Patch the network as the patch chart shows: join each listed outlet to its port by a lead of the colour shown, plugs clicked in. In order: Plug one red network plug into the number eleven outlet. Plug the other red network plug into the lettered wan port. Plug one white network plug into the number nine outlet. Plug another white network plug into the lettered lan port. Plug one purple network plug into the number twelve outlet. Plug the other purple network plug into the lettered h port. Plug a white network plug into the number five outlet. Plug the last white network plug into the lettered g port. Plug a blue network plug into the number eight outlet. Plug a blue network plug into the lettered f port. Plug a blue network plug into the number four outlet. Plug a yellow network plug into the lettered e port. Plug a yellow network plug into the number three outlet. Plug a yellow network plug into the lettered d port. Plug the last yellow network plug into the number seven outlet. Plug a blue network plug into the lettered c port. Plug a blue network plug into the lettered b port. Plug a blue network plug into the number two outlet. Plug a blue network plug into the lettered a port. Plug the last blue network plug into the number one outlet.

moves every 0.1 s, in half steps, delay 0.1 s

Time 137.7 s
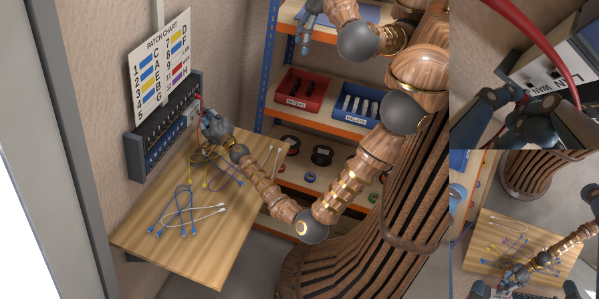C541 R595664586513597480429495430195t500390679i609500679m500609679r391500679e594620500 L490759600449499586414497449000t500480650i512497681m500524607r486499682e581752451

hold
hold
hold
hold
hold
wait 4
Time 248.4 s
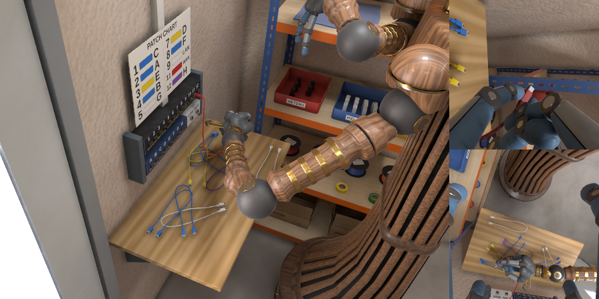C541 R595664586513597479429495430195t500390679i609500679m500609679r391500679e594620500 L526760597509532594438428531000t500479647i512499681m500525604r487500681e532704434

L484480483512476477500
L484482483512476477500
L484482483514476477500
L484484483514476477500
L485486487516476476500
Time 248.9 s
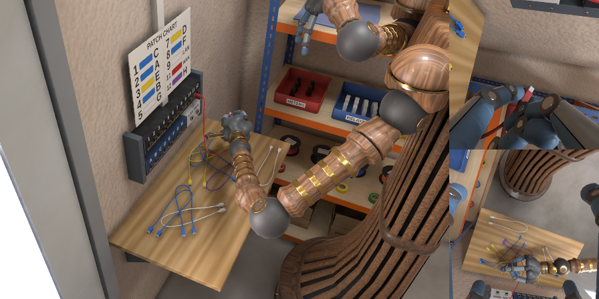C541 R595664586513597479429495430195t500390679i609500679m500609679r391500679e594620500 L520755592492521598418442506000t500479646i512499681m500524605r487500681e541711425

L483492493516476476500
L480496498516474476500
L478502504516474476500
L479508512516476476500
L477510514516478478500
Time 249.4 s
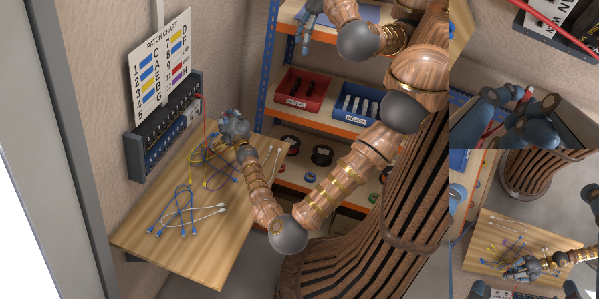C541 R595664586513597479429495430195t500390679i609500679m500609679r391500679e594620500 L513754591473510596409464478000t500479647i512499681m500525604r487500681e556726423

L477510514518476478500
L477510514518476478500
L479508516518478478500
L475510516516480480500
L471508517513482485500
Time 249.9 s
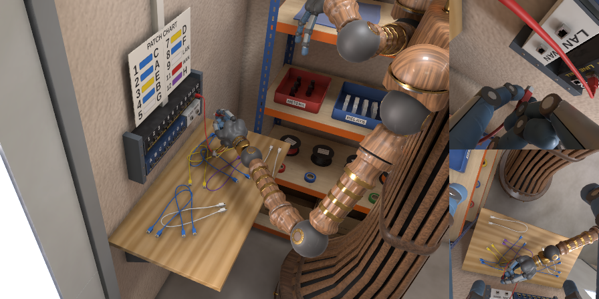C541 R595664586513597480429495430195t500390679i609500679m500609679r391500679e594620500 L505757594455502589411490455000t500479646i512499681m500524605r487500681e575745434

L467506517509488489500
L466506519505492493500
L467504517
L473502512500498498500
L479500510
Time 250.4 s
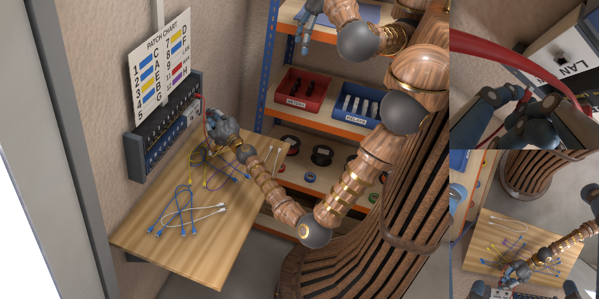C541 R594664586513597480429495430195t500390679i609500679m500609679r391500679e594620500 L495759599448500585415499448000t500479647i512499681m500525604r487500681e582752447

L489498507
L496498504
hold
hold
hold
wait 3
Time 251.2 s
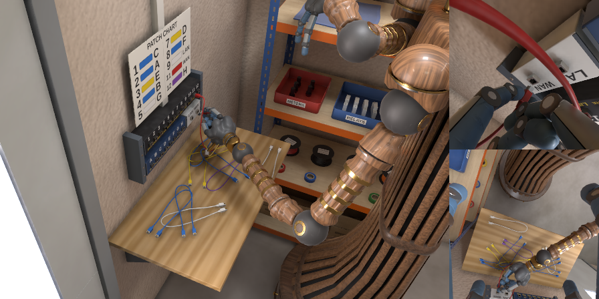C541 R595664586513597480429495430195t500390679i609500679m500609679r391500679e594620500 L492759600448500585415500448000t500479647i512499681m500525605r487500681e580751449

hold
L498498502500502502500
L492498503498506504500
L492500503
L494500501498504502500
hold
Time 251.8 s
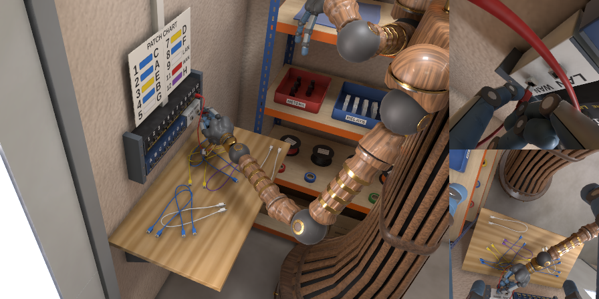C541 R595664586513597480429495430195t500390679i609500679m500609679r391500679e594620500 L491759600450500587413498450000t500479646i512499681m500524605r487500681e578750449

hold
L504498502
hold
hold
L502496502497498490500
L502494502496496482500
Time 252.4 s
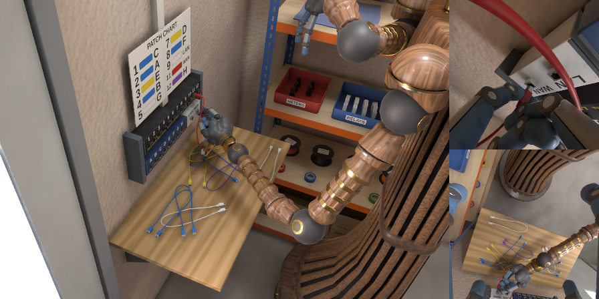C541 R595664586513597479429495430195t500390679i609500679m500609679r391500679e594620500 L490759600451501587413498451000t500479647i512499681m500525604r487500681e577750449

L500496502496498482500
L502496504497500486500
L500496502497500492500
hold
hold
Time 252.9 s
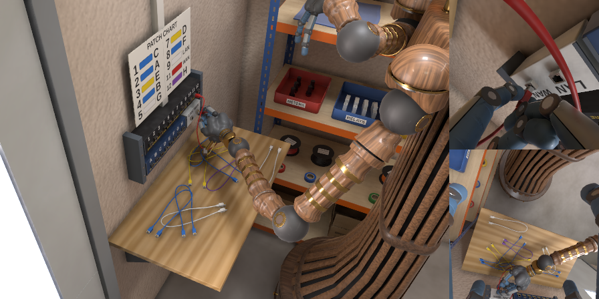C541 R594664586513597480429495430195t500390679i609500679m500609679r391500679e594620500 L490759600450509586414508449000t500479646i512499681m500524605r487499681e562740443

L502496502
L502496502500500502500
L502498502500500504500
L502498504501500506500
L503500506501502508500
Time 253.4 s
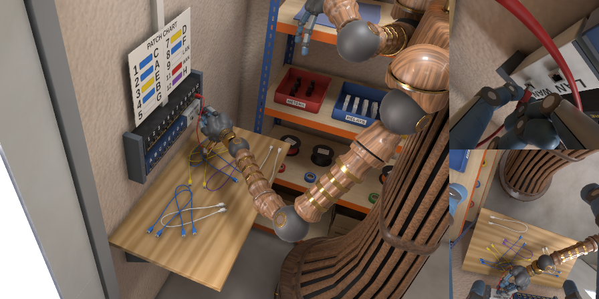C541 R594664586513597480429495430195t500390679i609500679m500609679r391500679e594620500 L490758601450508586414506449000t500479647i512499681m500525604r487500681e562740443

L500502504503510512500
L498504498503518512500
L496502496503520510500
L494502497503518508500
L496502496501514506500
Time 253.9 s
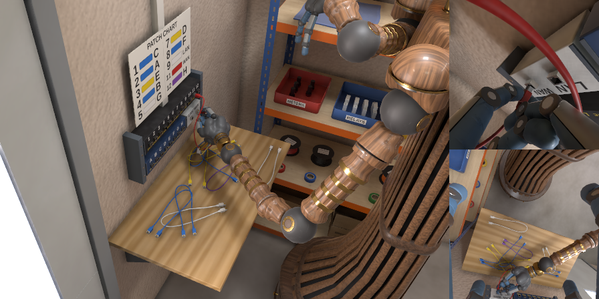C541 R595664586513597480429495430195t500390679i609500679m500609679r391500679e594620500 L490759601459502591409500459000t500479646i512498681m500524605r487500681e569745446

L496500498500510504500
L496500500500508502500
L494500501500506500500
L492498501500504500500
L492498503500504500500
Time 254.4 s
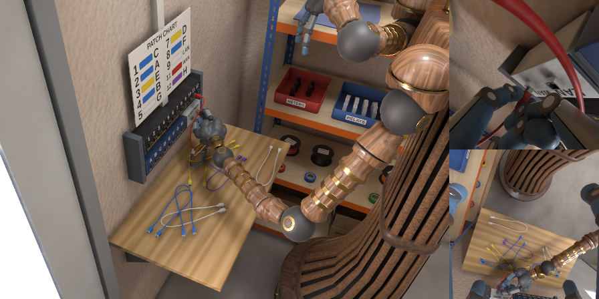C541 R595664586513597480429495430195t500390679i609500679m500609679r391500679e594620500 L488759600469501595405497469000t500479647i512497681m500525604r487498681e569745448

hold
hold
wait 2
L494498503
hold
L492498505
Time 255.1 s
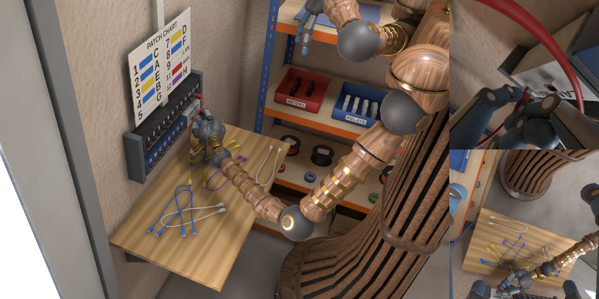C541 R595664586513597480429495430195t500390679i609500679m500609679r391500679e594620500 L488759600470500596405497470000t500479646i512496681m500524605r487496681e568745448

hold
L492498505
L490498505
hold
hold
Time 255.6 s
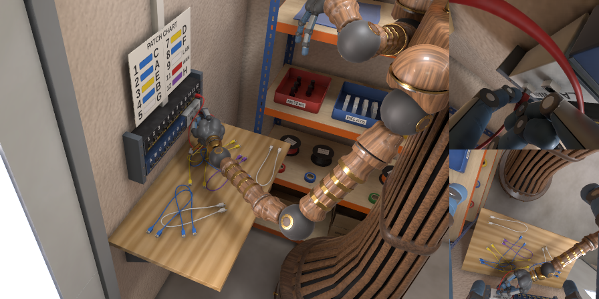C541 R595664586513597480429495430195t500390679i609500679m500609679r391500679e594620500 L487759600471500596404497471000t500479646i512494680m500524605r487495681e567744449

hold
L492500505
L490500505
L488500505t500495493i495507497r506506496
L486500505t500495494i494512496r508510495
L490500505i494512496r511512494
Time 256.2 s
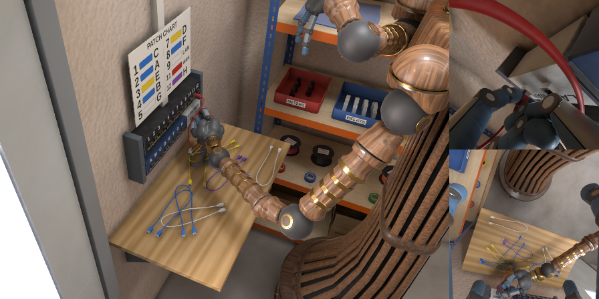C541 R595664586513597480429495430195t500390679i609500679m500609679r391500679e594620500 L486759600471500596404497471000t500479646i512495680m500524605r486497681e567744449

Lt500495496i491512494r515512491
Li488511492r517510490
Li484509490r517506490
Lt500495492i484507490r517501491
hold
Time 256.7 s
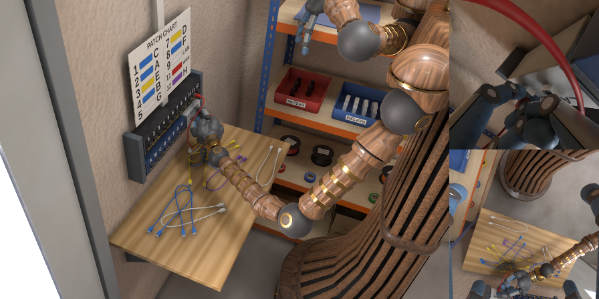C541 R595664586513597479429495430195t500390679i609500679m500609679r391500679e594620500 L486759601471500596404497471000t500479648i512503679m500524605r486505680e567744450

hold
hold
hold
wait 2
Lt500495496i508500501r496500501
Lr494500500
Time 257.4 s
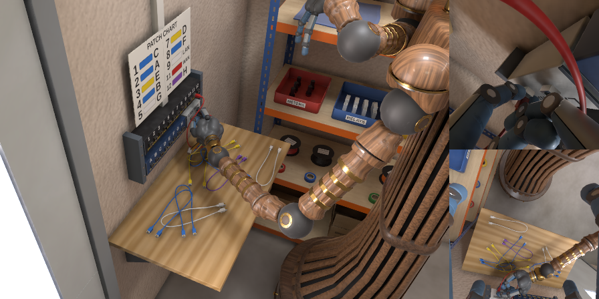C541 R595664586513597480429495430195t500390679i609500679m500609679r391500679e594620500 L486759601471500596404497471000t500479646i512502679m500525604r486503681e567744450

Lr492500501
Lt500495492i507500501r493502501
Li503501501r495504502
Lt500495492i501501500r498506502
Li496502500r504507500
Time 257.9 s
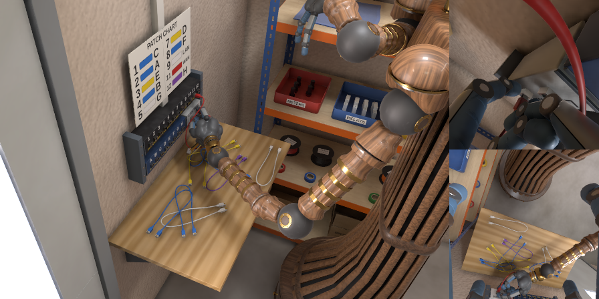C541 R594664586513597480429495430195t500390679i609500679m500609679r391500679e594620500 L485760600470501595405497470000t500479646i521501680m500524605r481502681e567744450

Lt500495494i494502499r508508498
Li496500499r508508498
Lt500495495i499499500r508508498
Lt500495496r505507499
Li501498500r502507498
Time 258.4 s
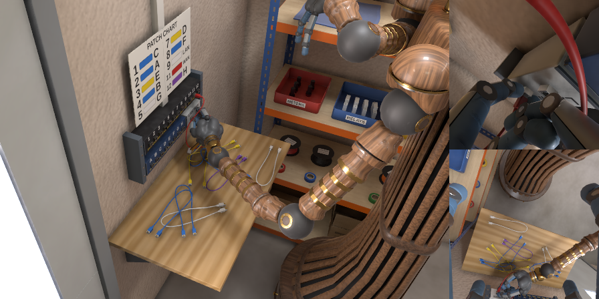C541 R595664586513597480429495430195t500390679i609500679m500609679r391500679e594620500 L486759600470500596405497470000t500479647i516503680m500525604r486504681e567745450

Li500499500r498506499
Lt500495492r492505501
Li500501500r492505501
Lt500495492r492504501
hold
